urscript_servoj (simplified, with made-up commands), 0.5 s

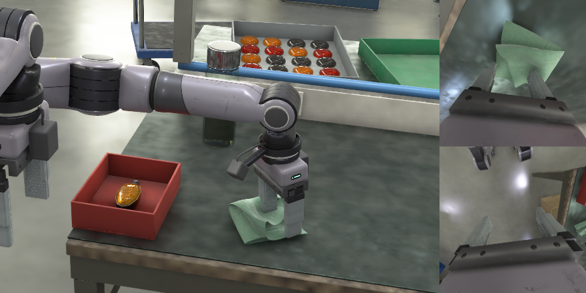R joints 111 3 -81 91 -69 99 -89, 339 37 978, 0 0 -100, 0 100 0, 94. L joints 83 31 -77 32 74 -84 39, 623 418 780, 10 8 -99, -61 80 1, 67. Torso joints 243. Camera 668 -635 1441, -13 88 -45, 98 18 6
right: servoj([1.9360, 0.0501, -1.4105, 1.5853, -1.1987, 1.7325, -1.5463])
right: rq_move(0)
left: servoj([1.4436, 0.5360, -1.3510, 0.5648, 1.2972, -1.4634, 0.6736])
left: rq_move(72)
set_torso([0.243])

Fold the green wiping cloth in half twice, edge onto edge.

left: servoj([1.4657, 0.5358, -1.3453, 0.5681, 1.2937, -1.4887, 0.6740])
